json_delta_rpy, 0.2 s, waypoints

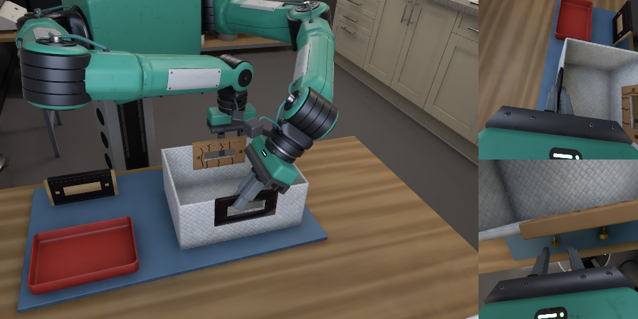R 470 22 44, 5 -1 -100, -36 -93 0, 36. L 679 -127 111, -21 -53 -82, -93 36 0, 5. Camera 1080 -487 590, -61 54 -58, 63 77 5

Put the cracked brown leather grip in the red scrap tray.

{"right": {"position": {"x": 0.3, "y": -4.7, "z": 36.2}, "rotation": {"roll": 0.7, "pitch": 0.2, "yaw": -9.0}}, "left": {"position": {"x": -0.1, "y": 0.2, "z": 0.0}, "rotation": {"roll": 0.0, "pitch": -0.1, "yaw": 0.0}, "grip": 0.00}}
